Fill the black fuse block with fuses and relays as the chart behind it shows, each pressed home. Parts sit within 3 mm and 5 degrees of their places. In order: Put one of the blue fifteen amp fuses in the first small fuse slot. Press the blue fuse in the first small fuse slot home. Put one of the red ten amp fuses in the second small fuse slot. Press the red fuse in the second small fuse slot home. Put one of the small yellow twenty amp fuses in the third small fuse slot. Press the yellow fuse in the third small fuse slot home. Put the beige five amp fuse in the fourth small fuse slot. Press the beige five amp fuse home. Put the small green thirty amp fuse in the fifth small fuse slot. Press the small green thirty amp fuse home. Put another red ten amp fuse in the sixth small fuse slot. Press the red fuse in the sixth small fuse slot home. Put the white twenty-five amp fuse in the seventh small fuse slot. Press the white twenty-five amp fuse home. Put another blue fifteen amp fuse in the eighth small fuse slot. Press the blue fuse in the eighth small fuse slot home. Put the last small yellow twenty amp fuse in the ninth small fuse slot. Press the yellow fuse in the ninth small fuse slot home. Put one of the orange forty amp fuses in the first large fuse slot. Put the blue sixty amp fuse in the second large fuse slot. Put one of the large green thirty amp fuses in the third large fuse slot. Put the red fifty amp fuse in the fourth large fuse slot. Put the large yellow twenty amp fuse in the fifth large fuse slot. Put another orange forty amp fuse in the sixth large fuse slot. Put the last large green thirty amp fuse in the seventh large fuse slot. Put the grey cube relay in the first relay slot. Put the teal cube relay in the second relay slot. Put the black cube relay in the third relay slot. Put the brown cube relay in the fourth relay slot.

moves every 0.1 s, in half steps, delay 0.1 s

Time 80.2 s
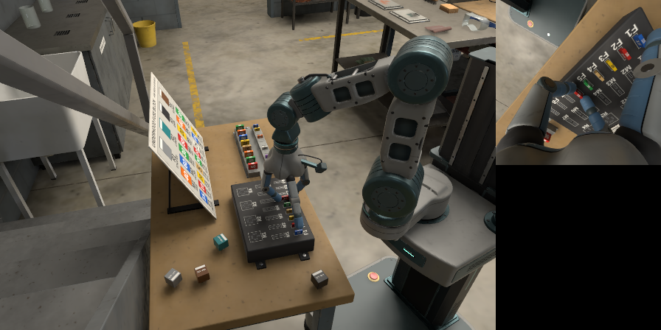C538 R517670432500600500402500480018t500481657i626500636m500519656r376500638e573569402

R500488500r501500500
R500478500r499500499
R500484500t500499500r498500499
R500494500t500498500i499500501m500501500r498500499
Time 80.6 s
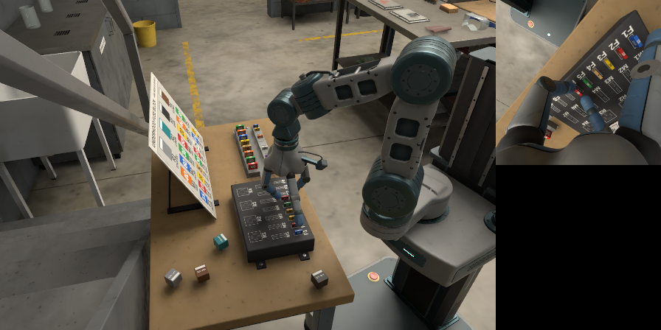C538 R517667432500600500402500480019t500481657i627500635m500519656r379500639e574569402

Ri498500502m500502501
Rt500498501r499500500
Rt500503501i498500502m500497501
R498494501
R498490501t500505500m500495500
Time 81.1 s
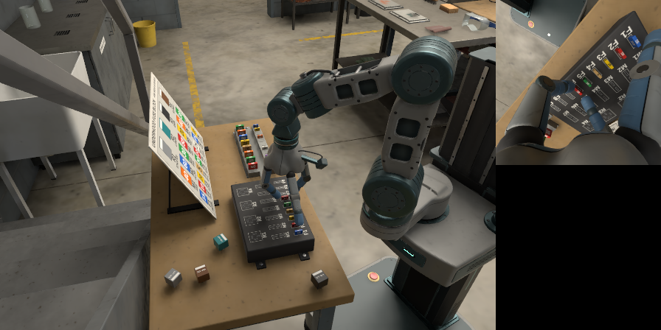C538 R517667432500600500402500480023t500479657i625500637m500521657r376500638e574569402

R500492500t500506500m500495500
Rt500504499m500495498r501500501
R500502500t500510495i497500503m500484492r503500503
R498504501t500504498i499500500m500495498r501500501
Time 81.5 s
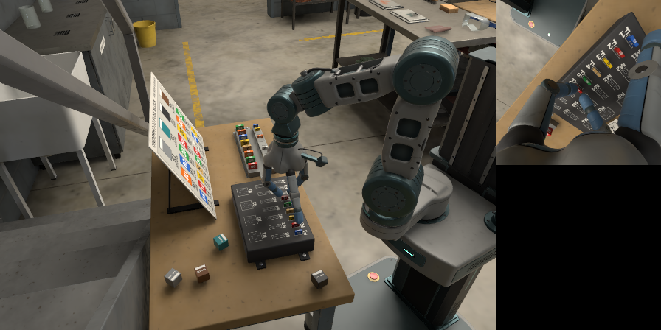C538 R517665432500600500402500480010t500486658i624500638m500515657r375500638e575569401

R500510500t500508496i497500502m500489494r503500502
R500514500t500510494i495500505m500486491r505500505
R500516500t500498501i501500499m500502501r499500499
R500516500i498500502m500503502r502500502
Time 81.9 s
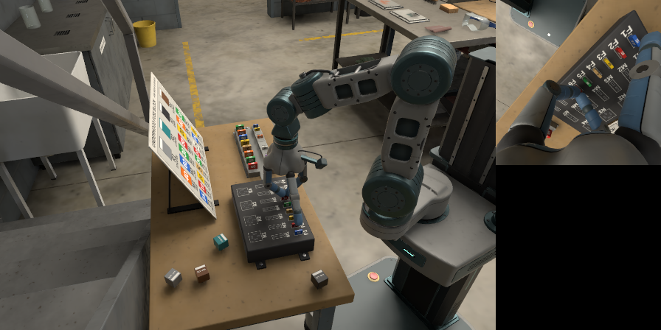C538 R517667432500600500402500480000t500492654i621500641m500506653r379500641e574569402

R500514500t500498501m500501501
Rt500502499i496500503m500494497r504500503
Rt500507497i495500504m500487493r505500504
Rt500507496i493500505m500487492r507500505
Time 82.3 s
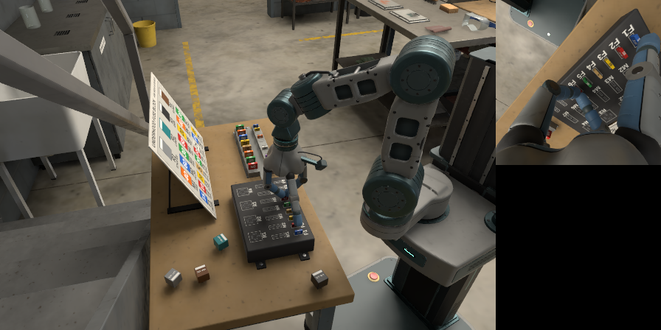C538 R517668432500600500402500480000t500492653i619500642m500507653r381500643e573569402

R499508503i494500504m500487492r506500504
R497492514t500502499i499500501m500493496r501500501
R494474531t500492502i507500495m500506501r493500495
R490470564t500486504i511500491m500515505r489500491
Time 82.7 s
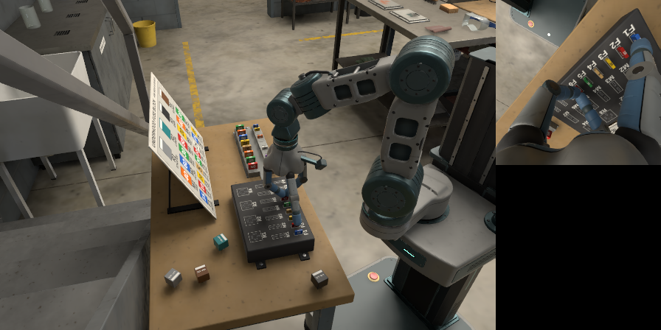C538 R517667433500600500402500480000t500492654i613500647m500506653r387500647e573569402

R485478592m500516504
R480490610
R479498613
R483500610t500499500m500502501
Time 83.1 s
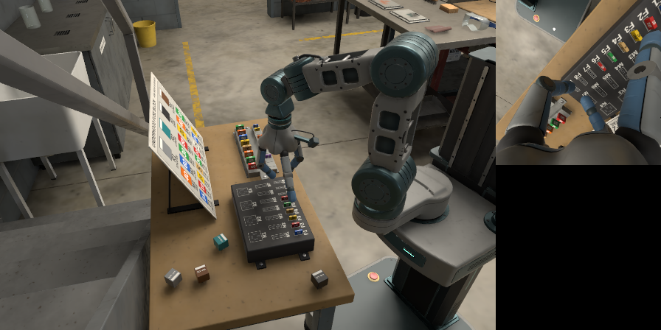C538 R515662448500600500402500480020t500479657i623500639m500519657r377500640e567569410

R483500610
R481500612
R481502612
R481506612
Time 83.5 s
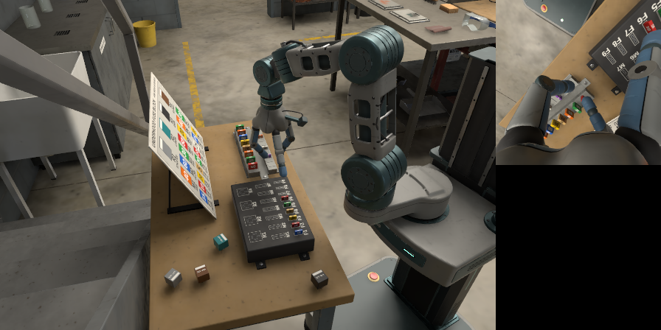C538 R511662472501600499402500480025t500478657i624500638m500523658r376500639e556571427

R483512608
R485530589
R489546563
R492548532
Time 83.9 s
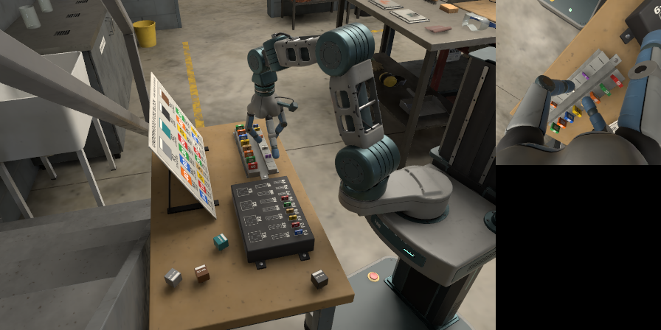C538 R507666497501600499402501480025t500478657i624500638m500523658r376500638e548575445

R497540509
R501532497
R501526497
R502516499
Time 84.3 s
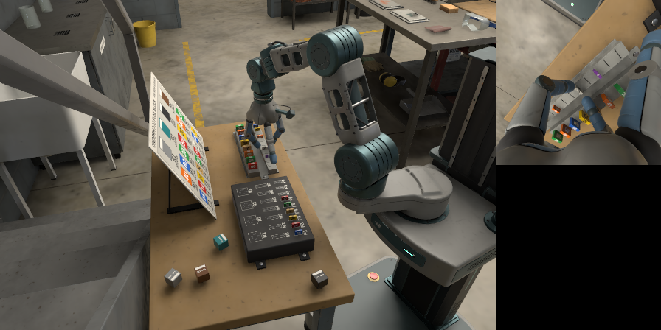C538 R506675502500600500402500480025t500478657i624500638m500523658r376500638e545578450

R500506500
hold
hold
hold
hold
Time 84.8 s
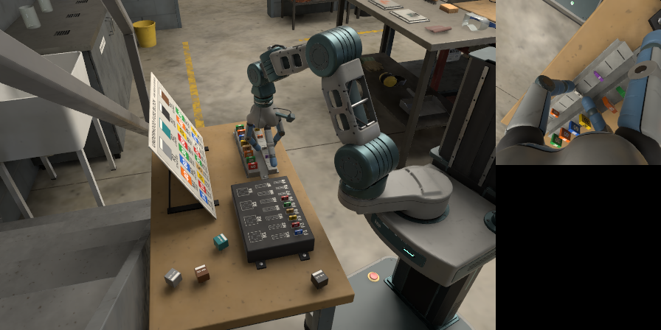C538 R506677502500600500402500480025t500478657i624500638m500523658r376500638e544578451

hold
Rt500505500m500494500
hold
Rt500505500
Rt500502499m500495498
Rt500505497i498500502m500490495r502500502
Rt500508496i494500506m500486493r506500505
Ri493500506m500488494r507500506
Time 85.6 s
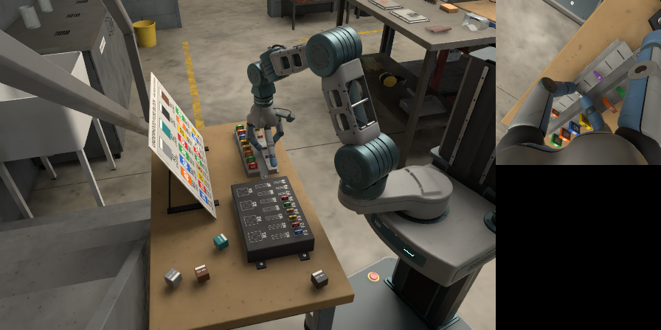C538 R506677502500600500402500480015t500482657i624500639m500517657r376500639e544578450

Rt500508496i492500506m500487493r507500506
Rt500509496i493500506r507500505
Ri493500505m500486493r507500505
Ri493500505r507500505
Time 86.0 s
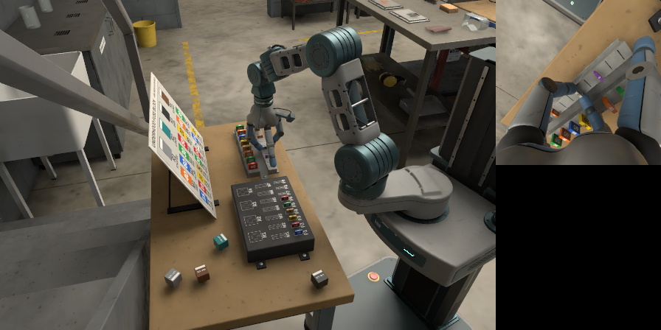C538 R506677502500600500402500480014t500483657i615500646m500516657r384500645e544578450

R500492500i494500504r507500505
R500478500i494500504r507500505
R502458492
R503438479i497500502r501500501
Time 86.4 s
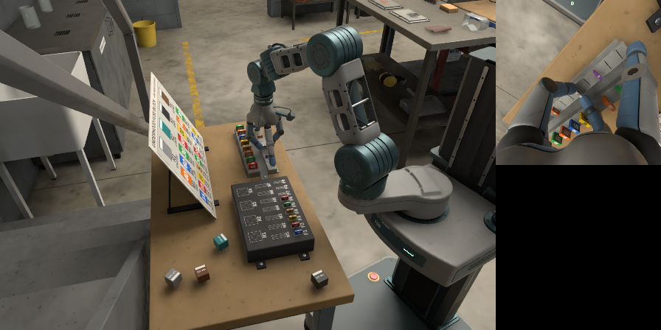C538 R506675502500600500402500480014t500483657i608500651m500516657r392500651e545578450

R508440454r498500498
R513460426
R517482407
R516494398
